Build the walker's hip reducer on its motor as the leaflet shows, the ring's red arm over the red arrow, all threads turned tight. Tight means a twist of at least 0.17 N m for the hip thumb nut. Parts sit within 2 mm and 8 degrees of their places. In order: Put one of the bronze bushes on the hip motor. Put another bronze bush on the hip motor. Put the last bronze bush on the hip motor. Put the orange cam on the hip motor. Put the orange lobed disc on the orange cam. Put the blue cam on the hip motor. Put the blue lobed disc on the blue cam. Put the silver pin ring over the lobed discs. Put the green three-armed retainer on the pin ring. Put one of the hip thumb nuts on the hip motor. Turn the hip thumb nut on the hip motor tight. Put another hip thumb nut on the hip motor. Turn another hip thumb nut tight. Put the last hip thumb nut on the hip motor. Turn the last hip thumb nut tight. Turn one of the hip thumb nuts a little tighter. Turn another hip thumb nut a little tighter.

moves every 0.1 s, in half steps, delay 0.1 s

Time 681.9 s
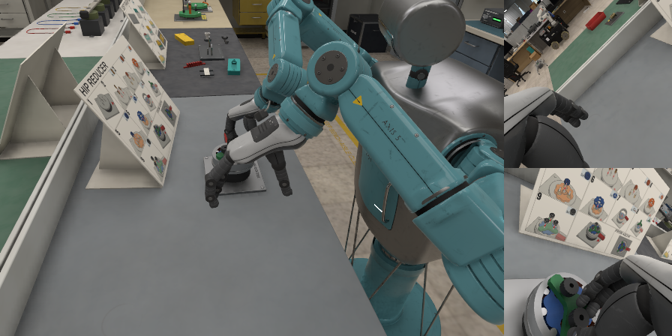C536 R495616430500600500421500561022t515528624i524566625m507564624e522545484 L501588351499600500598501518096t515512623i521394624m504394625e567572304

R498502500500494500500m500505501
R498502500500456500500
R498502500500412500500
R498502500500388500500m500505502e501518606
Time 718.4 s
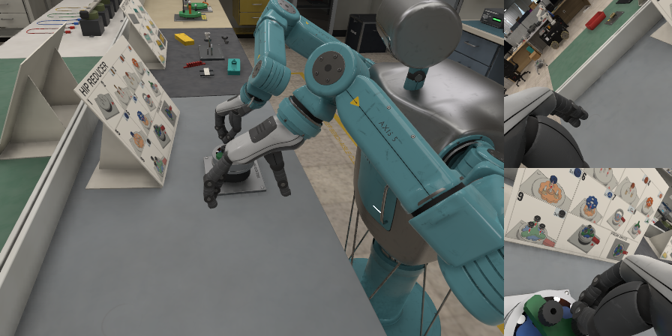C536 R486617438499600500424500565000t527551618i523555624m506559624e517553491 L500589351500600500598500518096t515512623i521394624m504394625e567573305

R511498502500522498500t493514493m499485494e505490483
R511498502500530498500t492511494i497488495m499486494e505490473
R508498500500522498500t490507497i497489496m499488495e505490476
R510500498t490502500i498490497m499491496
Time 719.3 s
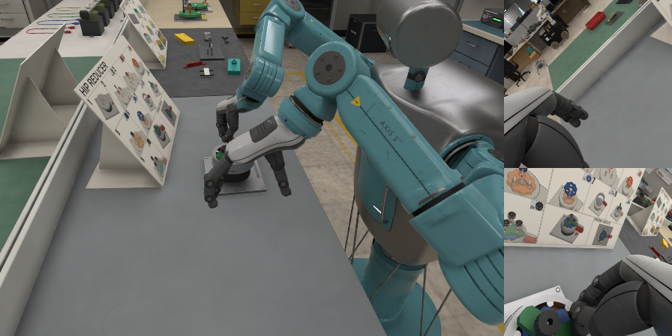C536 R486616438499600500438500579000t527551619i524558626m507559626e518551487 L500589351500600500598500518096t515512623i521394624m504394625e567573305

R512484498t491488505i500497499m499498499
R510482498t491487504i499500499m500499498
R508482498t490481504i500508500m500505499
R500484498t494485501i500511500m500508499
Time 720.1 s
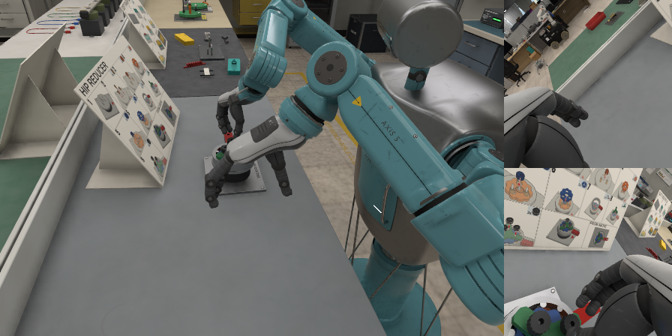C536 R488611438500600500438501578026t515527624i524566625m506567625e520549488 L501589351499600500598501518096t515512623i521394624m504394625e567573304

R500500500500486500500
R500502500500470500500
R500502502500458500500
R500502502500446500500
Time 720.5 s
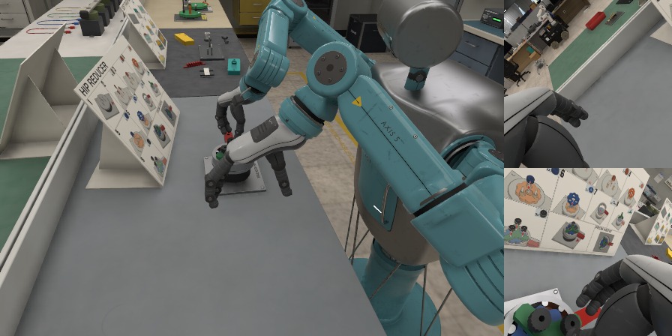C536 R488611438500600500430500571026t515526624i524567625m506568625e520549490 L501589351499600500598501518096t515512623i521394624m504394625e567573304

R500504500500434500500e508502558
R500504500500424500500
R500502500500420500500
R500504500500422500500
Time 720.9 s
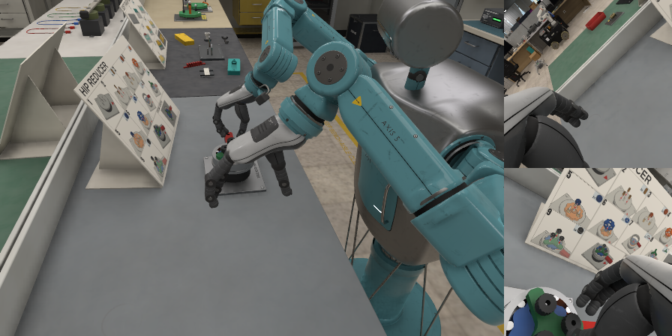C536 R488612438500600501403500524026t515526624i524567625m506568625e521552506 L501588351499600500598501518096t515512623i521394624m504394625e567573304

R500504500500430500500e510526567
R500504502500440500500
R500502502500452500500
R500506500498464500500
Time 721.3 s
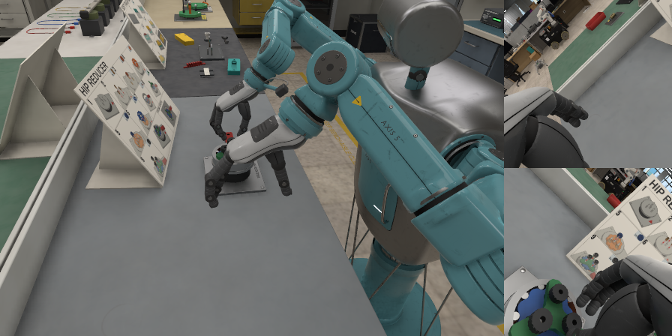C536 R488613438500600501402500479026t515526624i524567625m506568625e522556516 L501588351499600500598501518096t515512623i521394624m504394625e567573304

R500516500498478500500
R500524500
R500520500500498498500
hold
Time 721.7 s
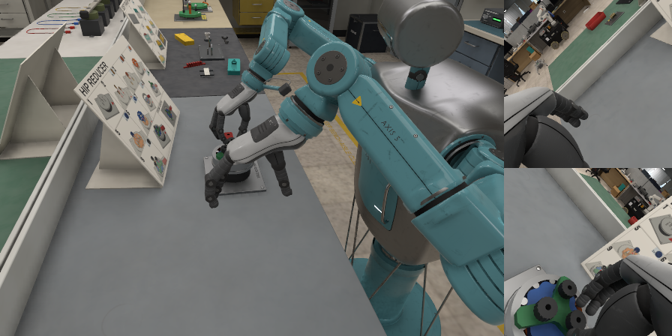C536 R488616438499600500408499462026t515526624i524567625m506568625e522561520 L501589351499600500598501518096t515512623i521394624m504394625e567573304

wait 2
R500498500
Rt500503500i500498500m500498500
R500498500t500508500i500492500m500492500
Rt501503500i500498500m500499500
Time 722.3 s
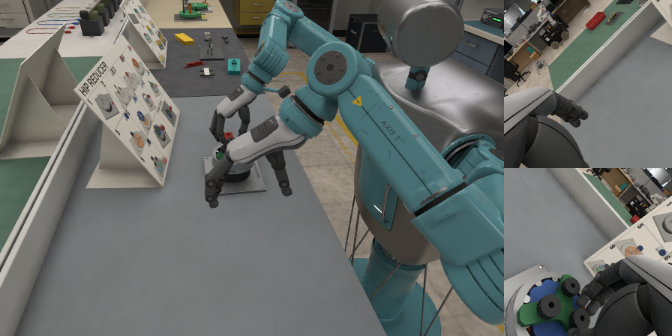C536 R488617438500600500408500462021t515529624i524564625m506565625e522561520 L501589351499600500598501518096t515512623i521394624m504394625e567573304

Rt502515496i499494498m500494498
Rt503529488i498488495m499489494
Rt505537482i497482493m499483492
R498498500500502502500
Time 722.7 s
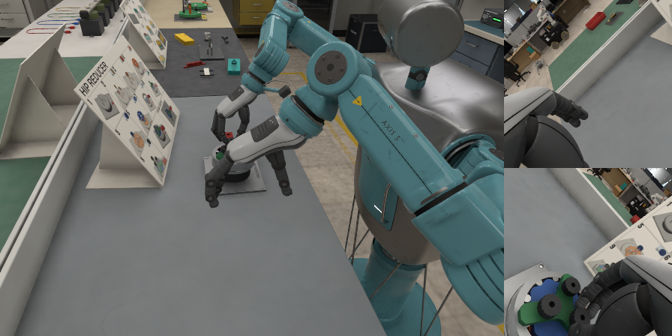C536 R488617438500600500408500461014t515533623i524562624m506562624e522561520 L501588351499600500598501518096t515512623i521394624m504394625e567573304

R498498500500516502500t505536482i497482493m499484492
R498498500500532500500e496480472
R498498500500538500500t506535482m499483492
R496498501500540502500
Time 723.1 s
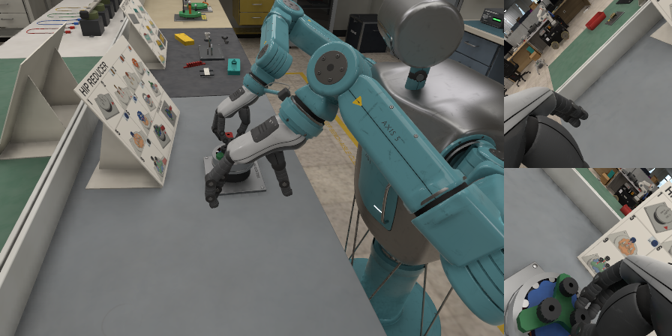C536 R488617438500600500403500475013t512534623i524561624m505562624e522559518 L501589351499600500598501518096t515512623i521394624m504394625e567573304

R496498503500540502500
R496498503500540500500t511535483
R496498503500542500500e496480460
R498498502500540500500t514535482
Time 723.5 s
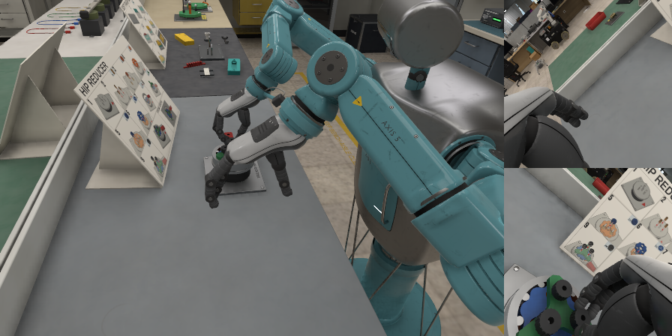C536 R488617438500600500400500507012t508534623i524560624m506561624e520555508 L501588351499600500598501518096t515512623i521394624m504394625e567573305

R498498502500530500500
R498498500500520500500
R498498500502514500500
R498498500502514500500t516535482i496483493
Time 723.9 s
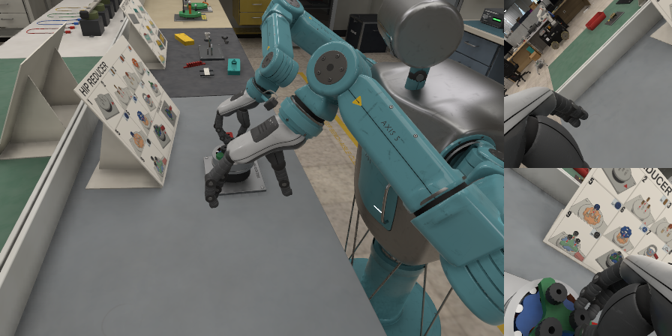C536 R488617438500600500403500522012t508534623i524560624m505561624e520554505 L501589351499600500598501518096t515512623i521394624m504394625e567573305

R498500502500514500500
R498500502500514500500
R498498502500514500500t516536482
R500500500500498500500
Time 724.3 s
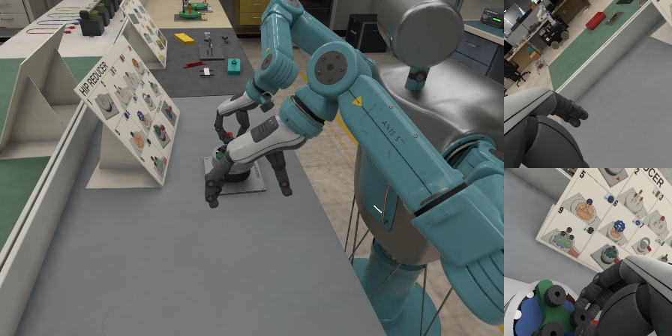C536 R488617438499600500405499531012t508534623i524560624m505561624e519553502 L501589351499600500598501518096t515512623i521394624m504394625e567573304

Rt518536482
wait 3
Rt515530486i497485494m500487493
Rt506512497i499494498m500495498
Rt500499500i500501500m500501500
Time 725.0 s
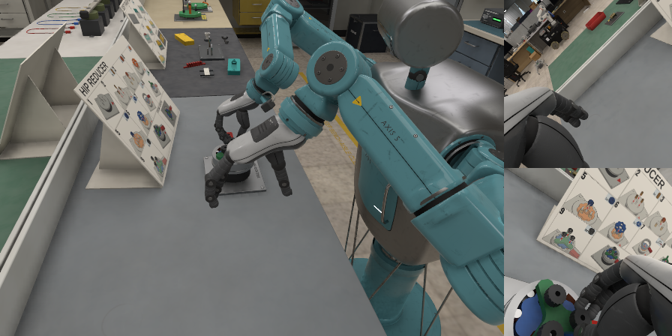C536 R488617438499600500404499529012t509534623i524561624m505561624e519553502 L501589351499600500598501518096t515512623i521394624m504394625e567573305

Rt500499500m500501500
Rt501499500i500502500m500502500
Rt501499500i500502500m500502500
Rt501497500i500504500m500504500
Rt501496500i499504500
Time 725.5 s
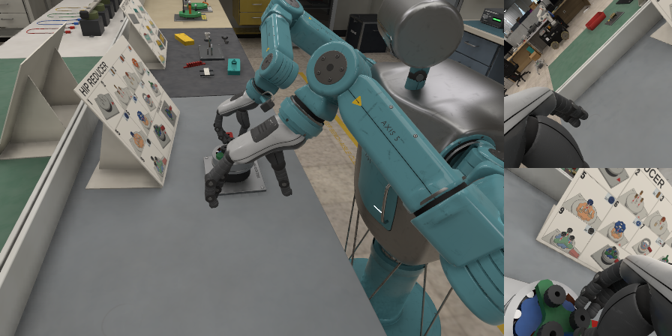C536 R488617438499600500404499529019t509531623i524564625m505564624e519553502 L501589351499600500598501518096t515512623i521394624m504394625e567573305

Ri500502500m500501500
Rt503497500
Rt504499501m501500501
Rt504499501i500500501
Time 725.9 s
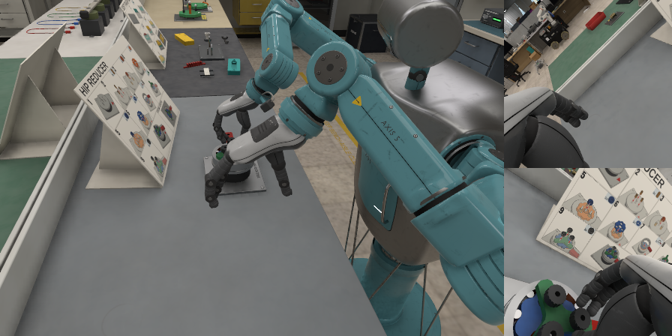C536 R488617438499600500404499529025t511527623i524566625m505566624e519553502 L501589351499600500598501518096t515512623i521394624m504394625e567573305

Rt503500501
R500498500
R500478502
R501456506t501498500i500502500m500502500
